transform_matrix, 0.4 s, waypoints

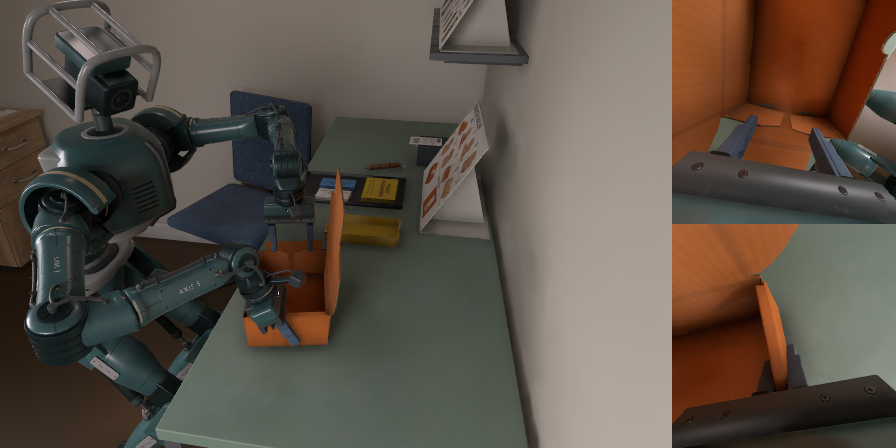R 504 -268 803, 44 7 -90, 17 -99 0, 9. L 454 -33 867, 1 -1 -100, -99 -15 -1, 72. Base. Camera 693 -1021 1506, -12 86 -50, 99 13 0
right matrix: 0.884 0.170 0.436 0.504 0.152 -0.985 0.075 -0.268 0.442 0.000 -0.897 0.803; gripper: 0.009
left matrix: 0.149 -0.989 0.015 0.454 -0.989 -0.149 -0.006 -0.033 0.008 -0.014 -1.000 0.867; gripper: 0.072
base: 0.000 0.000 0.000

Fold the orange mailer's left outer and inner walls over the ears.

right matrix: 0.892 0.173 0.418 0.505 0.153 -0.985 0.081 -0.267 0.425 -0.008 -0.905 0.785; gripper: 0.008
left matrix: 0.149 -0.989 0.004 0.446 -0.989 -0.149 0.002 -0.012 -0.001 -0.004 -1.000 0.887; gripper: 0.036
